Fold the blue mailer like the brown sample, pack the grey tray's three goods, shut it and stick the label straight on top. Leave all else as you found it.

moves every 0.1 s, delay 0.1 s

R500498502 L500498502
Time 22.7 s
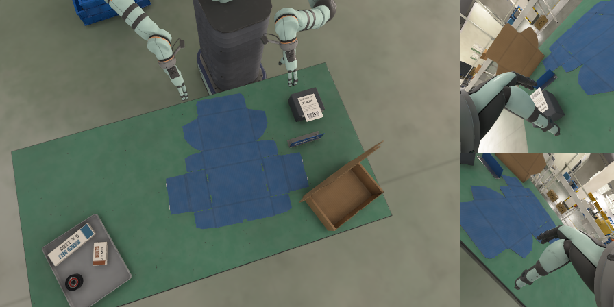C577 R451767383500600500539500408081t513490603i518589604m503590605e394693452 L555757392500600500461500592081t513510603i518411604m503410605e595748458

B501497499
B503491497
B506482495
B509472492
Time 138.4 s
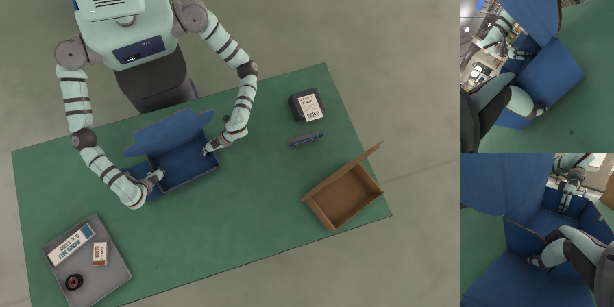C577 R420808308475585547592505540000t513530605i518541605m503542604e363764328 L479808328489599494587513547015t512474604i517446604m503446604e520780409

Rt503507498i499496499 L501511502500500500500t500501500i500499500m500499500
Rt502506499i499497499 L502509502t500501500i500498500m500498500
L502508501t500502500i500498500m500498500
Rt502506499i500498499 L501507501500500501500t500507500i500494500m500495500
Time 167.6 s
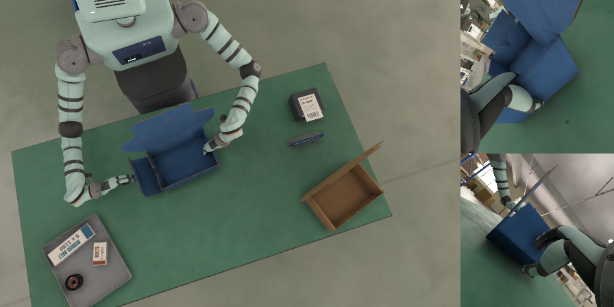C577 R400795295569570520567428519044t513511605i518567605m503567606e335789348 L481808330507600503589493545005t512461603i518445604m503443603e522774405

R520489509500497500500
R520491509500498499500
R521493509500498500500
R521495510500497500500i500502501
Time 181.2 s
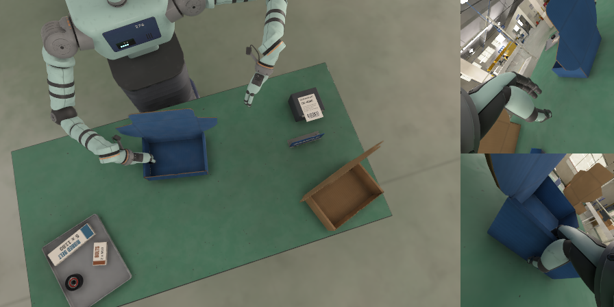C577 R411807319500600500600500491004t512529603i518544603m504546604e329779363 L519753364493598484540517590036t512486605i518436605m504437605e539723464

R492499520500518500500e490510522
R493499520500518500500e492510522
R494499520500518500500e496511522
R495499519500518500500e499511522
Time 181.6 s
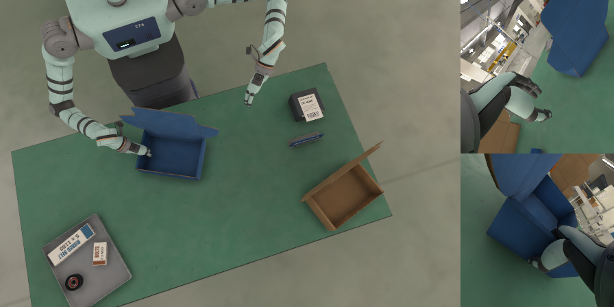C577 R407807328500600499593500464004t512529603i518544603m505547604e325784373 L519753365493598484540517590036t512486605i518436605m504437605e539723464

R496499518501518500500e502512523
R497498518501518500500
R499498517500518500500
R500499516500518501500t507528486i498486493m499489495
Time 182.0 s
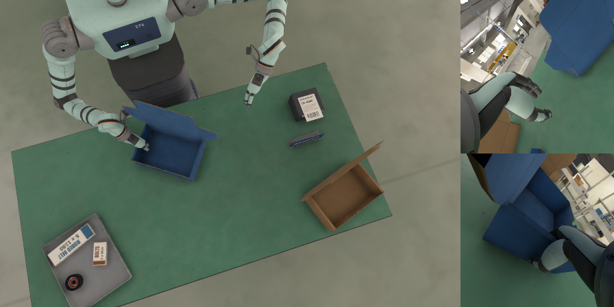C577 R406807335500600500582500442004t510529603i518543603m505547604e326788381 L519753365493598484540517590036t512486605i518436605m504437605e539723464

R500499515500517501500
R499499510500511500500
hold
hold
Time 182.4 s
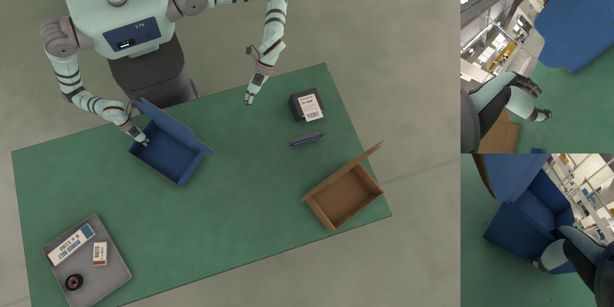C577 R406807340500600500566500425004t511529603i520543604m504547604e331792390 L519753365493598484540517590036t512486605i518436605m504437605e539723464

R499499500
Rt507529486
hold
hold
R500499500
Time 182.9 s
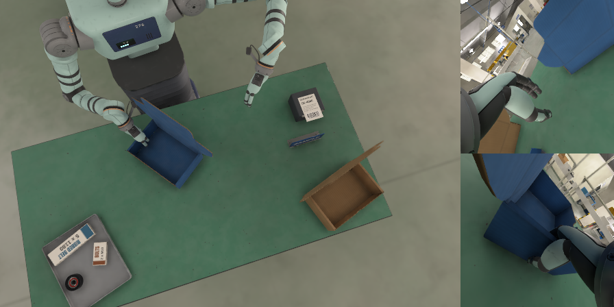C577 R406807340500600500566500425004t512529603i520543604m504547604e331792390 L519753365493598484540517590036t512486605i518436605m504437605e539723464

hold
hold
Rt508529485i497485492m500489494
hold
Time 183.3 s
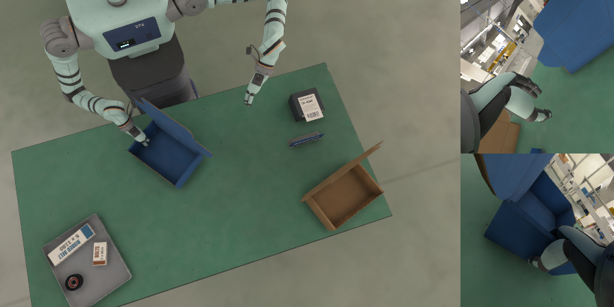C577 R407807340500600500566500425004t512529603i519544604m505547604e331792390 L519753365493598484540517590036t512486605i518436605m504437605e539723464

R498498500500498500500t504516494i498492496m499494497
R498498501500494500500t499500500i502499500m499500500
R498499501500491500500t500499500i503500500m499501500
R498499501500490500500t500499500i502501500m500502501
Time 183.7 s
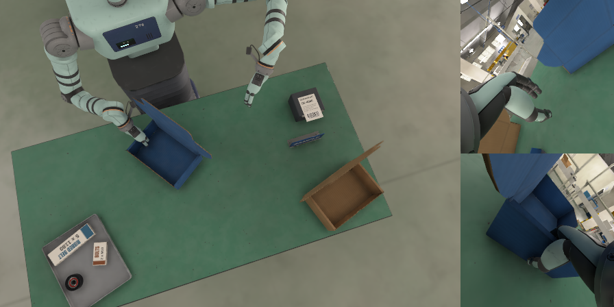C577 R406807340500600500572500431007t512526604i519545604m504547604e329791388 L519753365493598484540517590036t512486605i518436605m504437605e539723464

R498497502500490500500t500499499i501502499m500503500
R498493502500491500500t500498499i501502499m500503500
R498482501500493499500t500492500i501511501m500509501
R499467500t501491500i499515501m500510501
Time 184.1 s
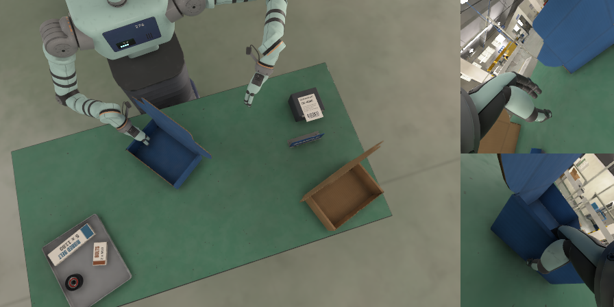C577 R406804341500600499581500441015t512523603i521550604m504552604e326788384 L519753365493598484540517590036t512486605i518436605m504437605e539723464

R500457500500499500500t501494501i498511501
R500454500500499500500
R502463496500494500500t500500501i498501501
R505478489501488500500m499501500e507488473
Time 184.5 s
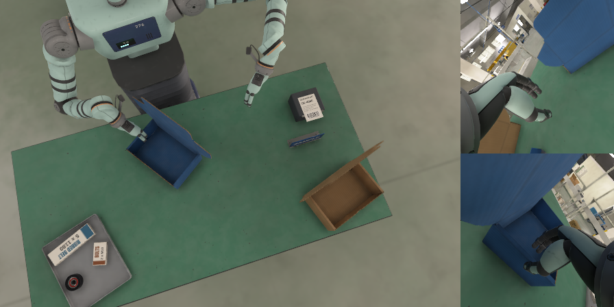C577 R407786340500600499583499445030t513517604i518561605m504560605e329784371 L519753365493598484540517590036t512486605i518436605m504437605e539723464

R507490485501483500500e507490480
R507496483500482500500e507492484
R507498484500482500500e508493486
R508498484500482500500
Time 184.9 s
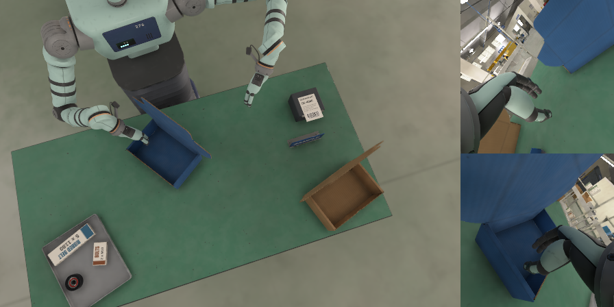C577 R410784333500600500595500468030t513518605i518561606m503560605e332780363 L519753365493598484540517590036t512486605i518436605m504437605e539723464

R508499484499481500500
R508499484500481499500
R508499484500482499500
R507499484499482500500
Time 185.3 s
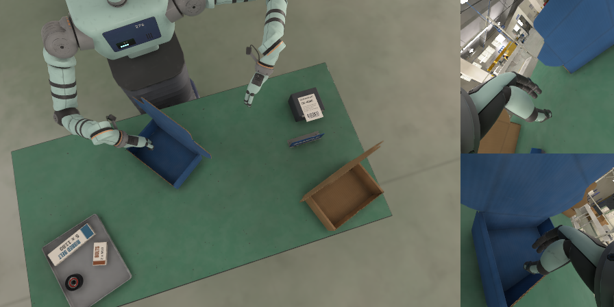C577 R414784326500600500600500493030t513518605i518561606m503560605e335777357 L519753365493598484540517590036t512486605i518436605m504437605e539723464

R507498485500482500500e517491485
R508498485500482500500
R508499484500482500500
R508499484499482500500
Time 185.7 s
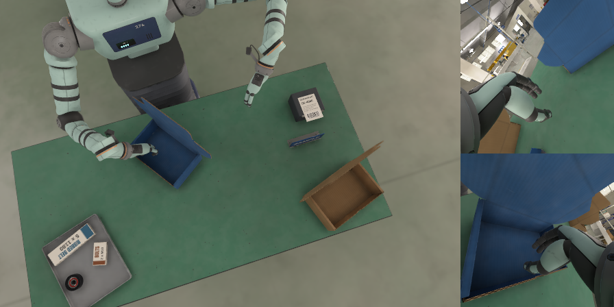C577 R418784319500600500598500521030t513518605i518561606m503560605e342772350 L519753365493598484540517590036t512486605i518436605m504437605e539723464

R508498484499482500500
R507498484500482500500
R507498485500482500500
R508498485499482500500
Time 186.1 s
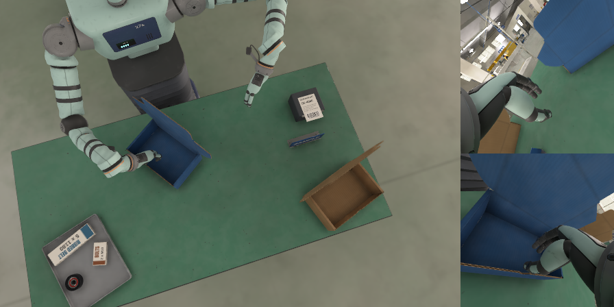C577 R422784311500600501586500551030t513518605i518561606m503560605e353763342 L519753364493598484540517590036t512486605i518436605m504437605e539723464

R508498484499482500500
R508498484500482500500
R507500484500482500500
R507504484499482500500
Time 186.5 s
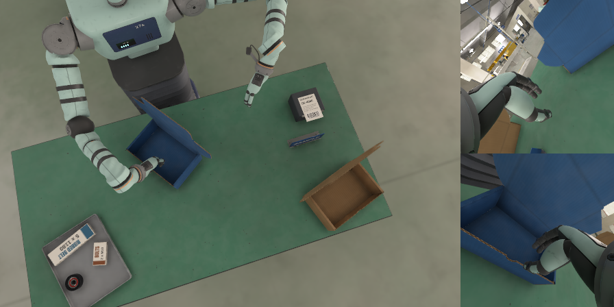C577 R426784304500600501571500570030t513518605i518561606m503560605e361756338 L519753364493598484540517590036t512486605i518436605m504437605e539723464

R505511488499487500500
R502520496499494500500
R499527500499498500500
R498530501
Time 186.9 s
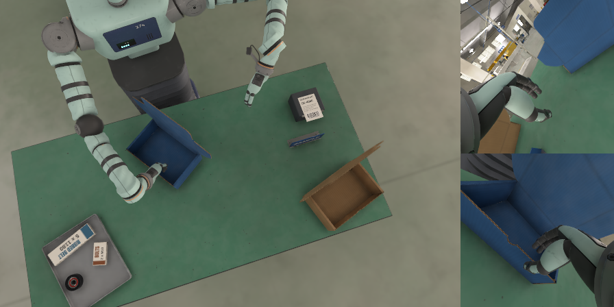C577 R428793300500600501559500581030t513518605i518561606m503560605e374750337 L519753365493598484540517590036t512486605i518436605m504437605e539723464

R498522501
R498509501
hold
R499498501
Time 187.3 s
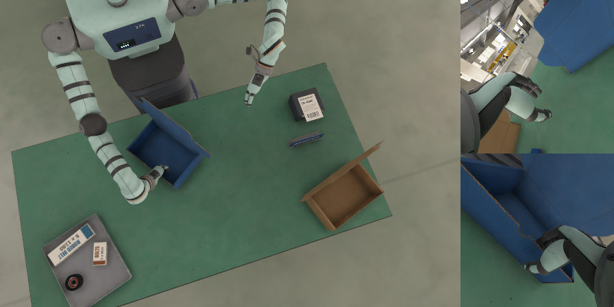C577 R428799300500600500559500581030t513518605i518561606m503560605e375751338 L519753365493598484540517590036t512486605i518436605m504437605e538723464

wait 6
Rt500506500i500494500m500496501
hold
R498498501t500506500i500494500m500495500
Rt500505500i500494500m500494500
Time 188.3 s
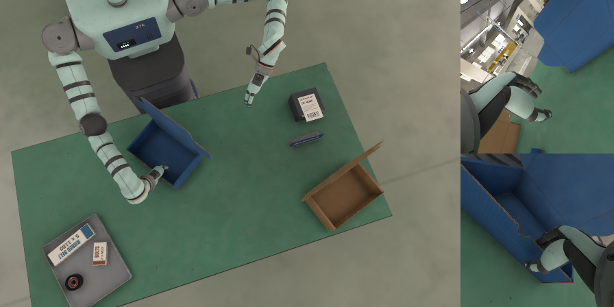C577 R428799300500600500559500581023t513522605i518556606m503558606e375751338 L519753365493598484540517590036t512486605i518436605m504437605e539723464

Rt500505500i500494500m500494500
Rt500505500i500493500m500494500
Rt500505500i500493500m500494500
Rt500505500i500493500m500494500
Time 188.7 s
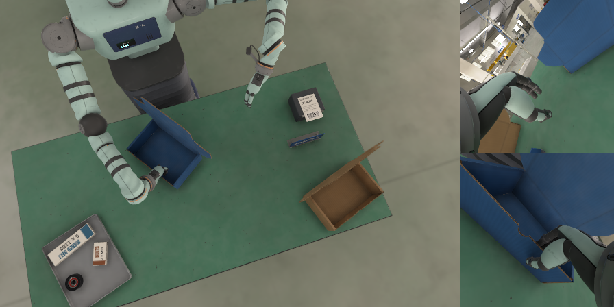C577 R428799300500600500559500581008t513528605i518548606m503550606e375751338 L519753365493598484540517590036t512486605i518436605m504437605e538723464

Rt500506499i500494499m500494499
Rt500506499m500495499
Rt501507498i500494498m500498499
Rt502519492i499486494m501495497
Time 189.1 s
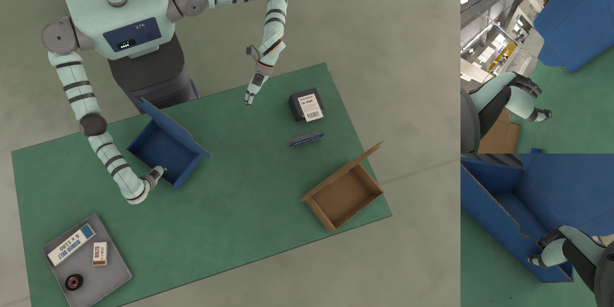C577 R428799300500600500559500581000t513532605i518544606m503544606e375751338 L519753365493598484540517590036t512486605i518436605m504437605e538723464

Rt504530484i498479489m501491494
Rt504531482i495478488m501490494
R498498502t503533482i494477488m500489495
Rt504532482i496476487
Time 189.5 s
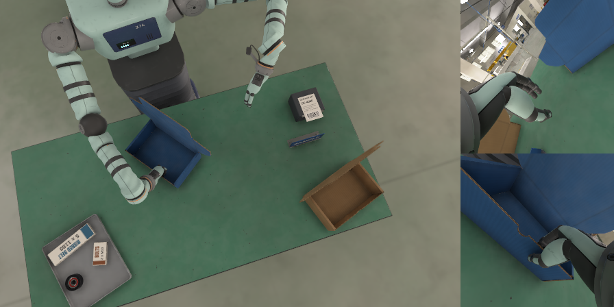C577 R428799300500600500559500581000t513533604i518543606m507543605e375751338 L519753364493598484540517590036t512486605i518436605m504437605e539723464

Rm497489494
Ri497478487
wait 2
R495498501500503500500
R487498502500508500500
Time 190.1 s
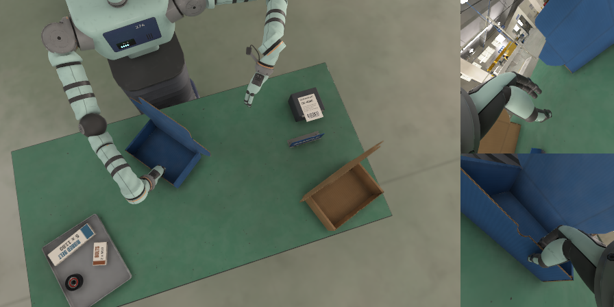C577 R427799300499600500560500580000t513533605i518542605m507542605e374752338 L519753365493598484540517590036t512486605i518436605m504437605e538723464

R480499503500513500500
R476499504500517500500t505533481i497478488m497489494e467525509
R475499505500518499500
R476498506500518499500
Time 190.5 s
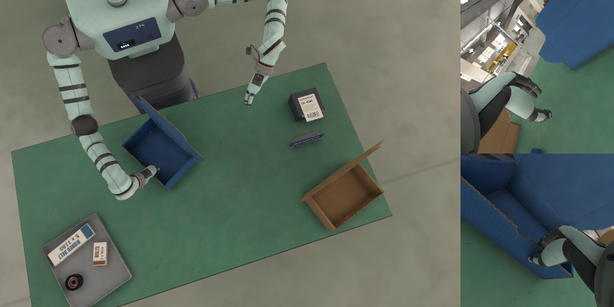C577 R418799301500600500577500564000t513533604i518541605m506543605e359763342 L519753364493598484540517590036t512486605i518436605m504437605e538723464

R477499506500518500500
R477499507500518500500
R477499507500518500500
R477499508501517500500t507533481i497479488m499488493
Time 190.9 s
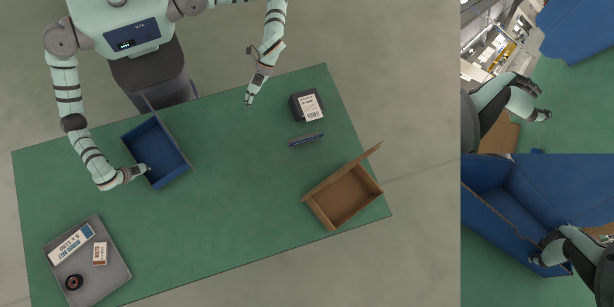C577 R408799304500600499592501540000t512533604i518541605m505543605e344770348 L519753365493598484540517590036t512486605i518436605m504437605e539723464

R478499509501517500500
R479499510500518500500
R480499510500518500500e479512521
R481499510500518500500t508533481m501489494e482511521
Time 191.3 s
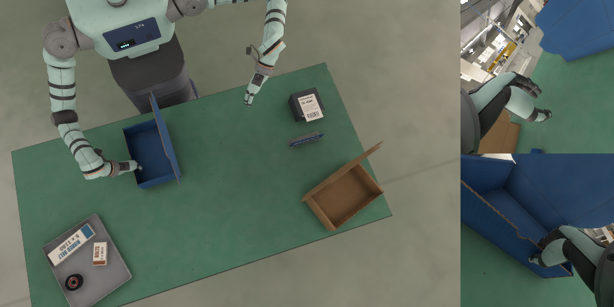C577 R400799307500600499598500517000t512533604i518541605m503543605e335774354 L519753365493598484540517590036t512486605i518436605m504437605e539723464

R482499511500518500500e481510521
R482499511500518500500e482509521
R483499511501518500500m497487492
R484499512501518500500
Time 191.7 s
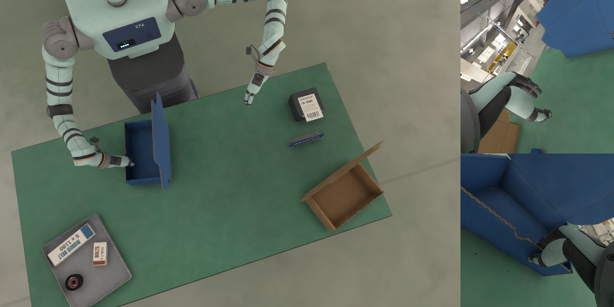C577 R392799313500600500599500486000t513533605i518541605m507543605e325779366 L519753365493598484540517590036t512486605i518436605m504437605e539723464

R484499513500518500500
R485499513500518500500
R487499513500518500500t509533481i497480489m500488493e492508523
R487499513500518500500e495508523
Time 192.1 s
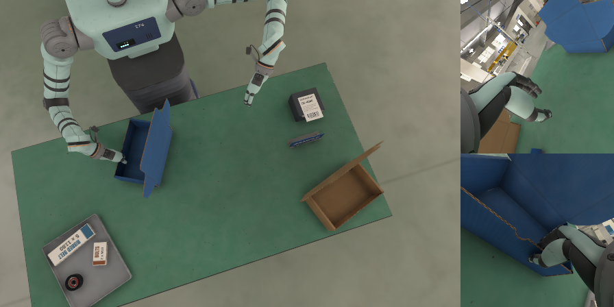C577 R385799318500600500591500459000t512533604i518541605m504544605e319782376 L519753365493598484540517590036t512486605i518436605m504437605e539723464

R488499513500517500500e495507522
R489499513500517500500e496506521
R490499513500518500500e498506521
R491499513500518500500e501507520
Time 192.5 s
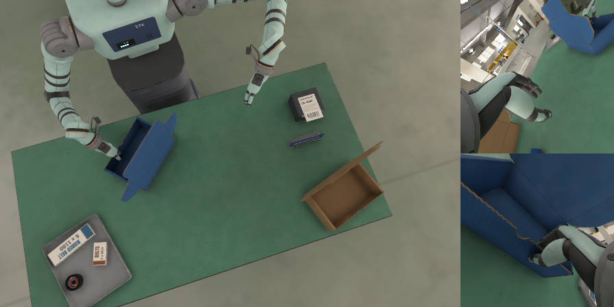C577 R381799324500600499577500436000t512533604i518541605m503544605e317785386 L519753365493598484540517590036t512486605i518436605m504437605e539723464

R492499513500518500500e503507520
R492499512500518500500e505507519
R494499510500514500500
R497499505
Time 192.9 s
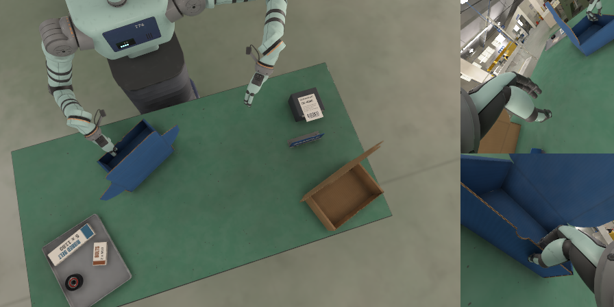C577 R378799328500600499560499420000t512533604i518541605m503544605e318787393 L519753365493598484540517590036t512486605i518436605m504437605e539723464

hold
hold
hold
hold
R500500501
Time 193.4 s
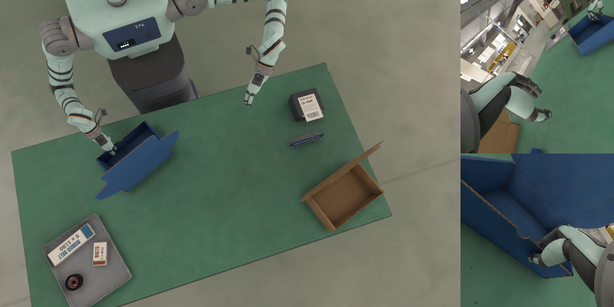C577 R378799329500600499558499419000t513533604i518542605m503544605e319788395 L519753364493598484540517590036t512486605i518436605m504437605e539723464

hold
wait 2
Rt505518493i498489495m501494497
R499499501t500501500i500499500m500499500
R498499501500497500500t500499500i501501500m500501500
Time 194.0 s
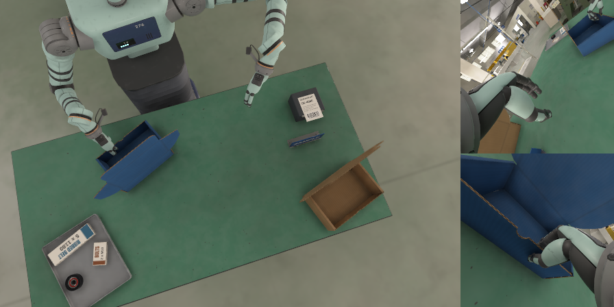C577 R378799329500600499558499419000t512532605i515542605m504544605e319788395 L519753365493598484540517590036t512486605i518436605m504437605e539723464

R498498501500493500500t501499500i502501500m500502500
R498491501500492500500t501499500i501502500m500502500
R499482501500493500500t501498500i501502500m500503500
R499471500t501493500i500512500m500508500
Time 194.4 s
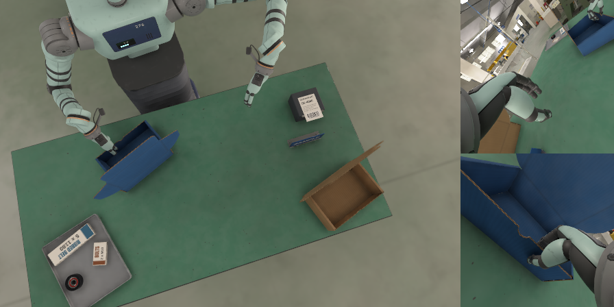C577 R378797329500600499566500425003t512530605i518545606m504546606e316786392 L519753365493598484540517590036t512486605i518436605m504437605e539723464

R499462498t500488499i500515499m500513499e493486469
R499459487t500485499i500517499m500515499e495481459
R498462477i500512500m500513500e496477456
R498477483e499484473
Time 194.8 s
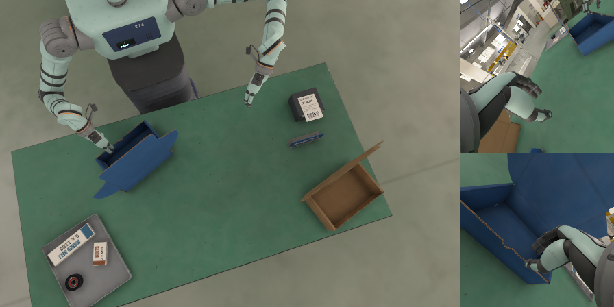C577 R377781325500600499567500426031t513517604i518561605m504560605e313778375 L519753365493598484540517590036t512486605i518436605m504437605e539723464

R499491495
Rm500501500
hold
hold
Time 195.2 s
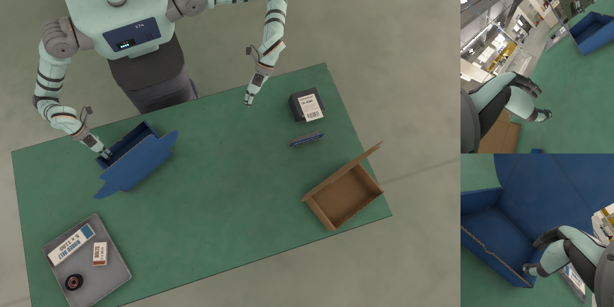C577 R377777322500600500567500426040t513513604i518565606m503566605e312776373 L519753365493598484540517590036t512486605i518436605m504437605e539723464

hold
B499498502
R499499500 B496493509
B492485519
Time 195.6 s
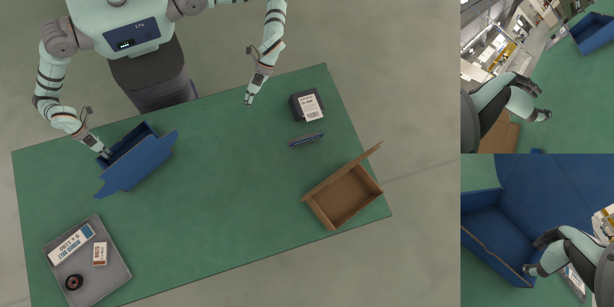C577 R378778322500600500567500426040t513513604i518565606m503566605e312776372 L519753365493598484540517590036t512486605i518436605m504437605e537723465

B489477528
B485470537
L495497500500500500500 B482463546
B479457554
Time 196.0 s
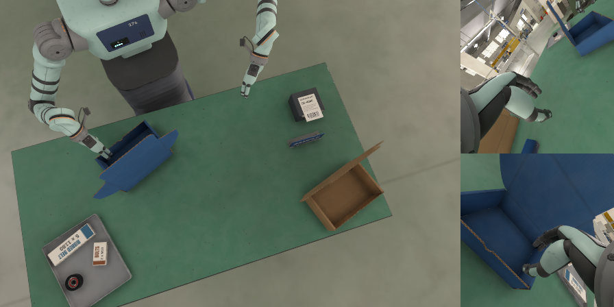C577 R377777321500600499573500432040t513513604i518565606m503566605e307776367 L515753375495598483532518593036t512486605i518436605m504437605e525723476

B477451560
B475446566
L498498500 B474442571
B473439574
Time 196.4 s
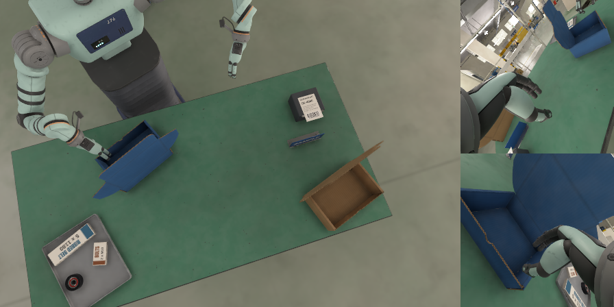C577 R375777319500600499584500446040t513513604i518565606m503566605e299776351 L501753397497598482515518597036t512486605i518436605m504437605e494723498

B472438576
B471437577
B471437577
B472438575
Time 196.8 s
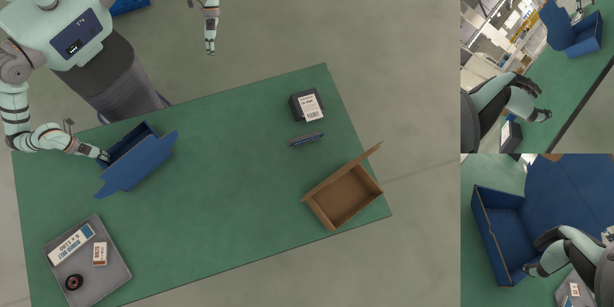C577 R374777316500600500594500467040t513513604i518565606m503566605e292776330 L478753421501598482492518598036t512486605i518436605m504437605e448724517

B473441572
B475445568
B477449563
B479454556
